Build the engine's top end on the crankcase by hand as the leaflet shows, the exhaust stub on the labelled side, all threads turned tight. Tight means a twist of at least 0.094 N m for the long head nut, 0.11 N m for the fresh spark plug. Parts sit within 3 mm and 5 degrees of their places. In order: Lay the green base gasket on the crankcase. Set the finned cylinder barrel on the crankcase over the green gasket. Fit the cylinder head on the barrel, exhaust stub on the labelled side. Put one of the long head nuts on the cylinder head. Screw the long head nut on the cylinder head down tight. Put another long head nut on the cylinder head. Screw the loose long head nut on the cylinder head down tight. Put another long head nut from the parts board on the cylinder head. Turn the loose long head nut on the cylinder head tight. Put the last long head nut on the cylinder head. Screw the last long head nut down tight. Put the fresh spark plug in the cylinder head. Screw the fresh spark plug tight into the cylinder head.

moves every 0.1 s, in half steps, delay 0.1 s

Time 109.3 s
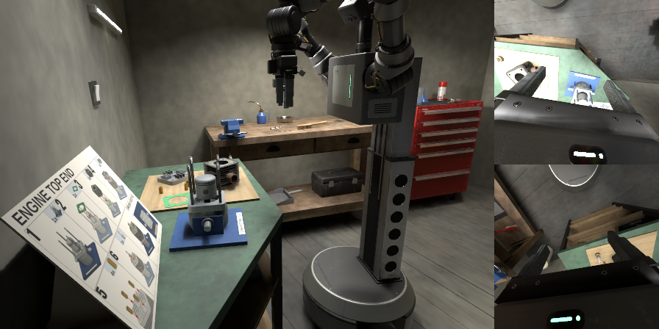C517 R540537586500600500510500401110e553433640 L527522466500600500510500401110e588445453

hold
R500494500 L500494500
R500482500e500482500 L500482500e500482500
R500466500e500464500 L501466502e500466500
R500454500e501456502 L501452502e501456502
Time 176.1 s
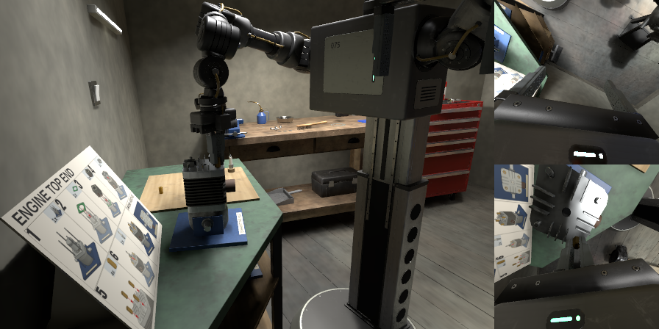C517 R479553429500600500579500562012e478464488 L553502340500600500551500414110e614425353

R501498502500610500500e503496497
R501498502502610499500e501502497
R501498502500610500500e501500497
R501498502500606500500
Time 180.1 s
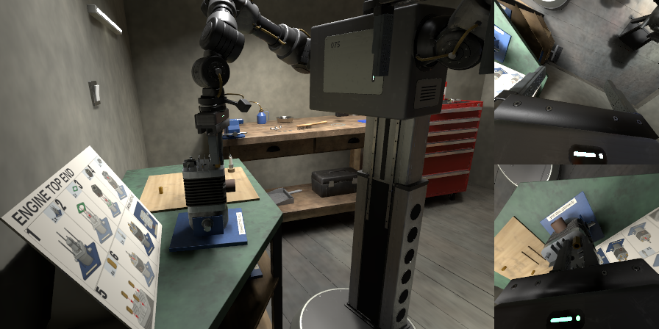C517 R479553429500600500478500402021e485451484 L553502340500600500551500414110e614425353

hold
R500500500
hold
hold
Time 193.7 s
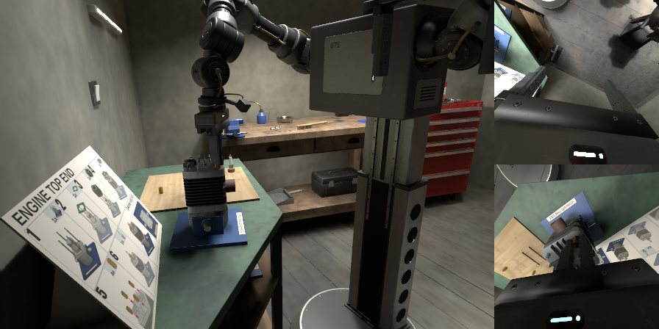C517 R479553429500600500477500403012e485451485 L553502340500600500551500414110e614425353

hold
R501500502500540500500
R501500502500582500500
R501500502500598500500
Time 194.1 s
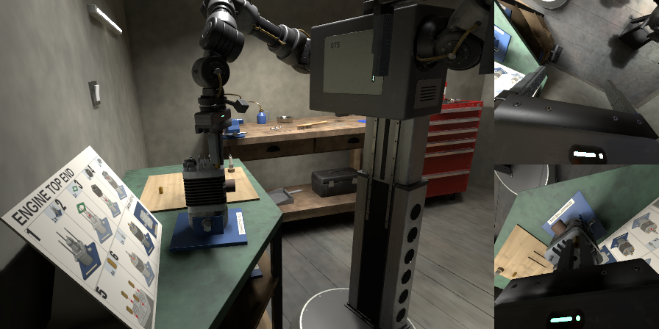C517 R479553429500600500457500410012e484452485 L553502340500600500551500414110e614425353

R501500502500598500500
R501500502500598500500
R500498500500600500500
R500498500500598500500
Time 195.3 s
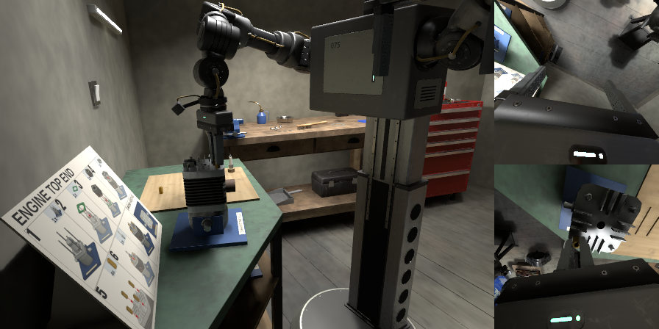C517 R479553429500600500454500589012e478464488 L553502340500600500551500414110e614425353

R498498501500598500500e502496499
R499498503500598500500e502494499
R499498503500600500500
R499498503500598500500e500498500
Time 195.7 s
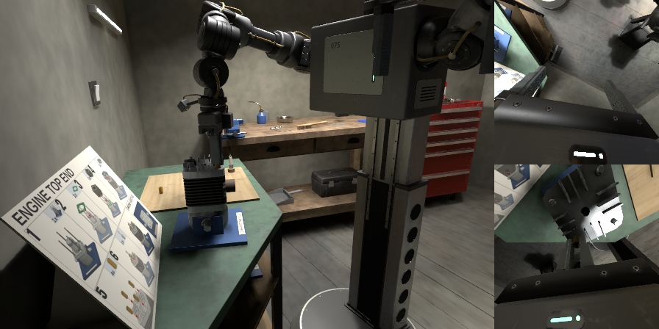C517 R479553429500600500526500596012e478463488 L553502340500600500551500414110e614425353

R499498503500598500500e503494497
R499498503500598500500
R499498503500594500500e501500497
R499498503500566500500
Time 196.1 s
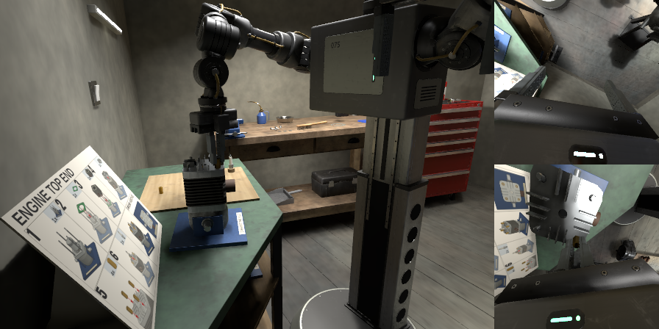C517 R479553429500600500584500554012e478464488 L553502340500600500551500414110e614425353

R501498502500540500500
R501498502500528500500
R501498502502524499500
R501498502502518499500e503496497
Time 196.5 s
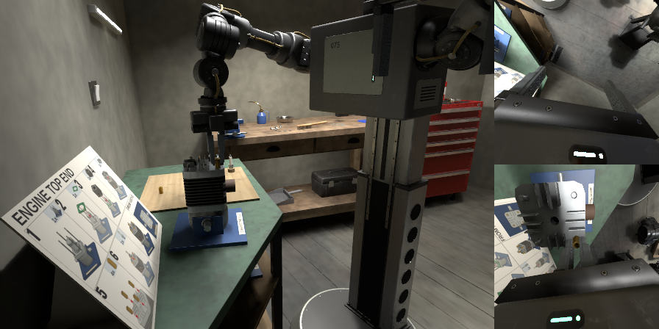C517 R479553429500600500597500525012e478464488 L553502340500600500551500414110e614425353

R501498502500514500500
R501498502500510500500
R499498503500508500500e504490499
R499498503500508500500e506486498
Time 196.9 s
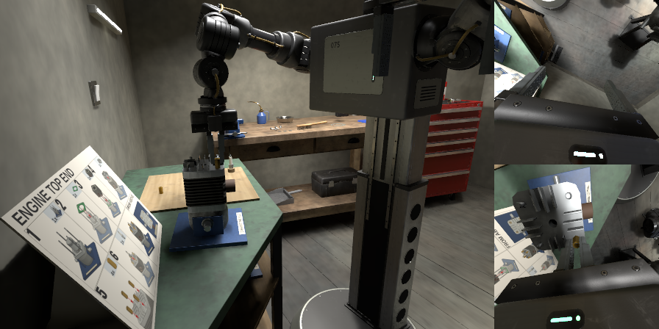C517 R479553429500600500599500516012e478464488 L553502340500600500551500414110e614425353

R501498502500510500500
R501500502500498500500
hold
hold
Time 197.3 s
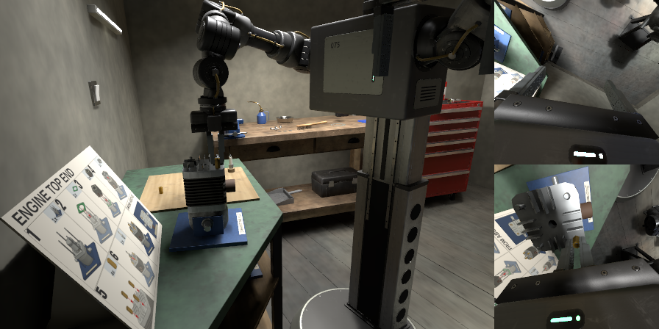C517 R479553429500600500599500514012e478463488 L553502340500600500551500414110e614425353

hold
hold
R501500502500506500500
R501500502500516500500
R501500502500520500500
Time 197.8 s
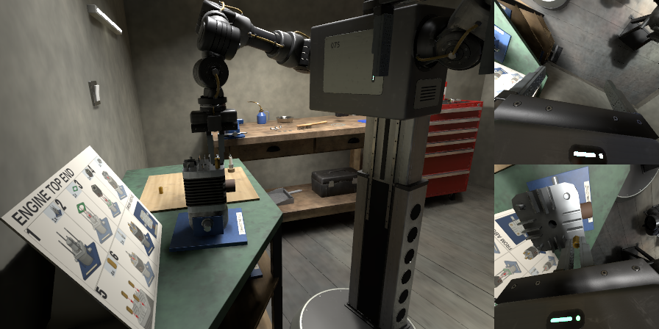C517 R479553429500600500599500512012e478463488 L553502340500600500551500414110e614425353

R501500502500520500500
R501500502500514500500
hold
hold
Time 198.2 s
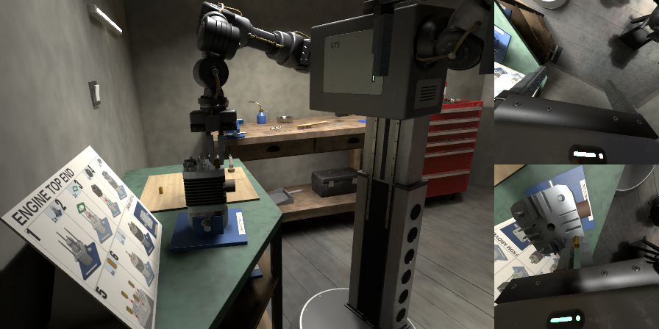C517 R479553429500600500600500501012e478464488 L553502340500600500551500414110e614425353

R500500500500502500510
R500500500500502500509
hold
hold
hold
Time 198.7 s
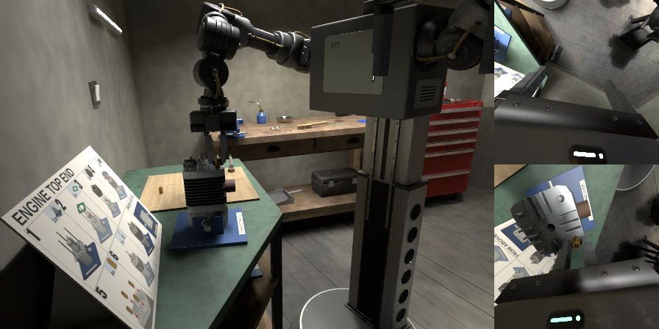C517 R479553429500600500600500500021e478464488 L553502340500600500551500414110e614425353

hold
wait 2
R501476502
R496454506500494500514e506462510
R479450528500474500500e500452528
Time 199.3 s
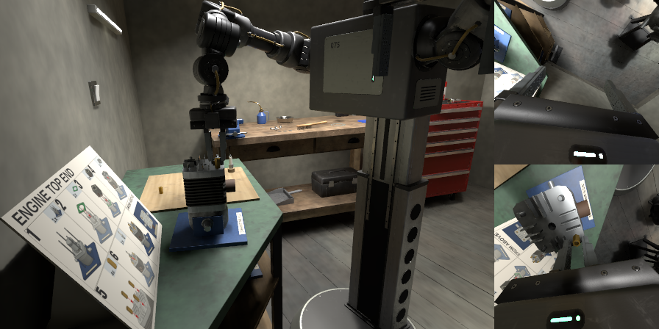C517 R479550429500600499600500500021e478463488 L553502340500600500551500414110e614425353

R461460550500452500500e489458547
R446480566500436500500e480470559
R439500574500428500500e479480562
R438512576502426499500e479488562
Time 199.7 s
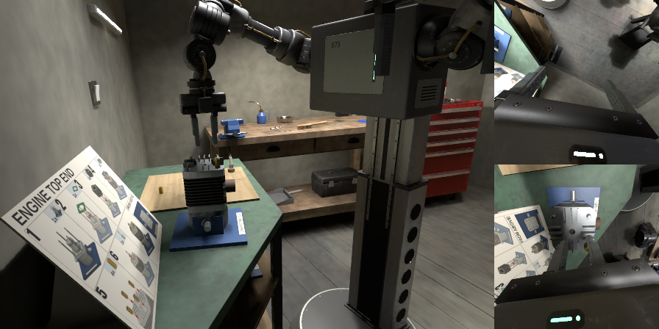C517 R470543440500600500593500538035e476454497 L553502340500600500551500414110e614425353

R439516574500426500500e480492559
R441524573500426500500e481502555
R441534573500426500500e476520554
R442546570500428500500e472540554
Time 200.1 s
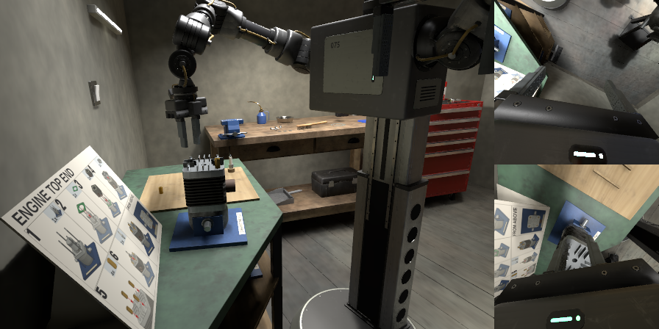C517 R456548456500600500559500581035e472452510 L553502340500600500551500414110e614425353

R442556570500430500500e469556553
R443562568501432502500e473558551
R446562564501434502500e479556549
R448562564500436500500e483556543
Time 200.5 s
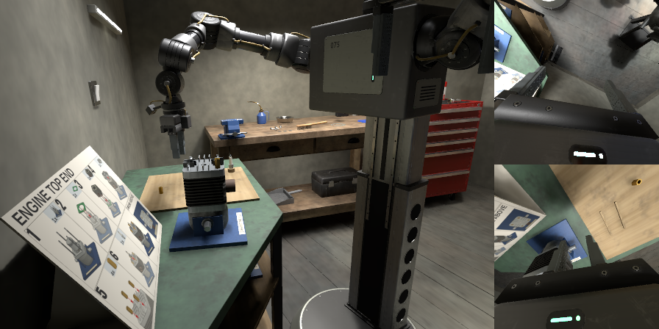C517 R444560471500600500510500600035e465463522 L552502340500600500551500414110e614425353

R448562564500436500500e487552537
R446562566499434503500e489550539
R446562566499432503500e491554538
R446562564500434500500e493554526
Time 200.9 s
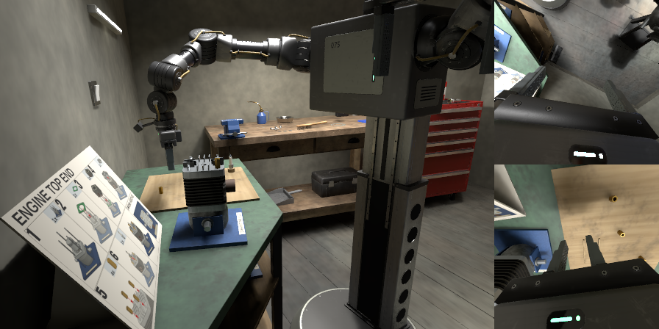C517 R432574485500600500462500592035e462475530 L553502340500600500551500414110e614425353

R446562564500434500500e495556519
R448562564501434502500e497556514
R449560563499436503500e499550509
R460548550498448501500e501542502 Le500500500
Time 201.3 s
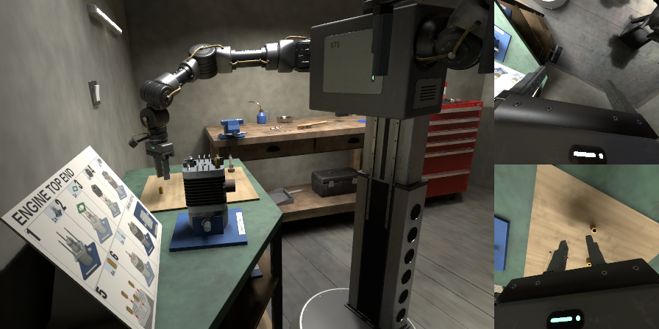C517 R420588499500600500423500564035e461487534 L553502340500600500551500414110e614425353

R471534535501464502500e501534497
R485518517501482502500
hold
R500498500500498500500
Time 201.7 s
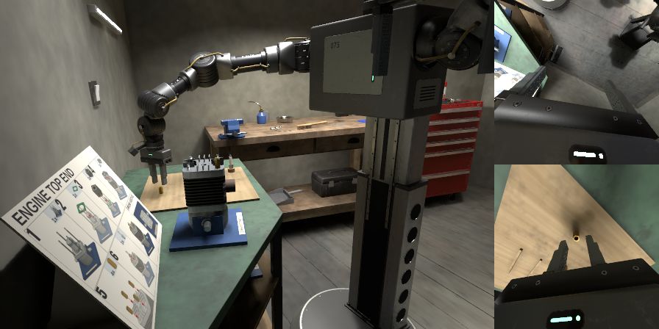C517 R415594505500600500411500545035e462494534 L552502340500600500551500414110e614425353

hold
hold
R500508500500506500500
R502516499500510500500
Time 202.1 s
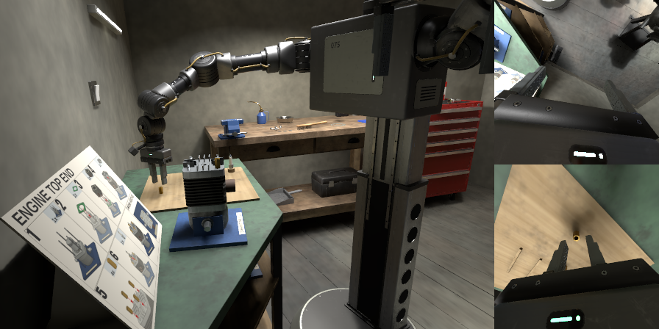C517 R415594505500600500410500544035e462494534 L553502340500600500551500414110e614425353

R502522499500508500500
R501524497500506500500
R502524499
R500520500
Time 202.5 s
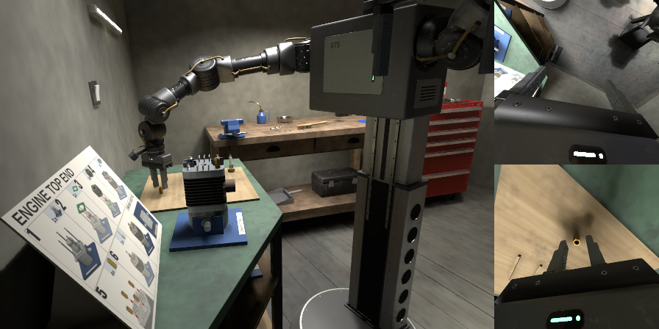C517 R415599505500600500413500550035e462498532 L553502340500600500551500414110e614425353

R500512500
hold
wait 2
R500500500500500500465
hold
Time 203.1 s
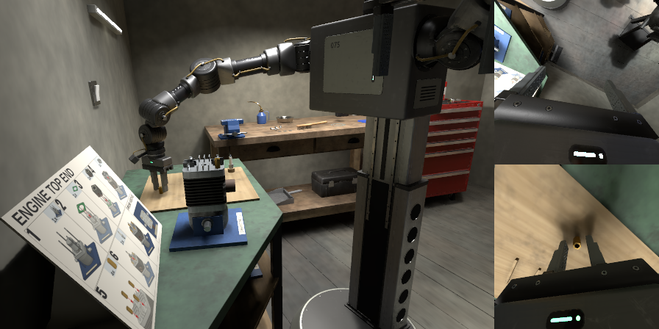C517 R415601505500600500413500550035e462500531 L553502340500600500551500414110e614425353

hold
hold
hold
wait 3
R502478499500498500500
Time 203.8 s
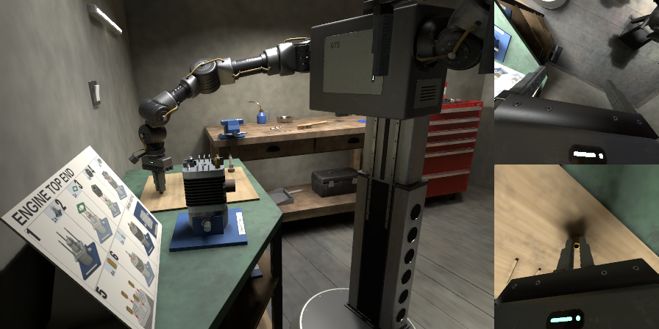C517 R415601505500600500413500550012e462500531 L553502340500600500551500414110e614425353

R506454493500494500500
R518434476500480500500
R533426457500466500500
R543430445500456500500
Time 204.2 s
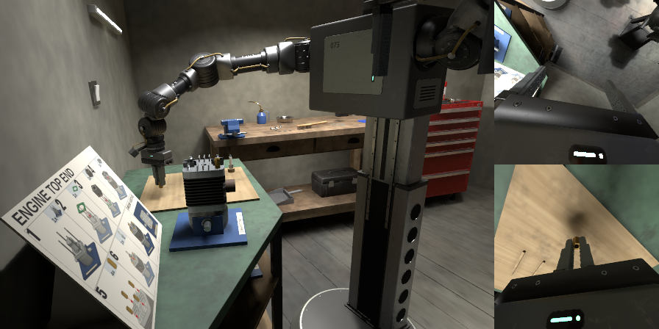C517 R417593503500600500410500543012e461493534 L552502340500600500551500414110e614425353

R546436437500448500500
R547438434499446498500
R547438434501446497500
R549440433502446499500
